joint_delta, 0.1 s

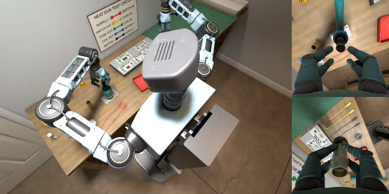R joints 102 70 -82 77 90 -110 -140, 477 -476 302, 0 0 -100, -84 54 0, 7, tips 19 -12 130, 19 11 129, -19 11 129, -19 -12 130. L joints 102 22 -99 84 -78 87 -56, 502 57 212, 0 0 -100, -47 -88 0, 33, tips 19 25 131, 19 -25 131, -19 -25 131, -19 25 131. Torso joints 722. Base. Camera -34 214 887, 35 -35 -87, -72 -70 -1

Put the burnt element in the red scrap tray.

R500500500500500500499493t498509496i503483491m503483491r503518491 L478500487506481474505490t500495500i500505500m500506500r500494500 B500500500
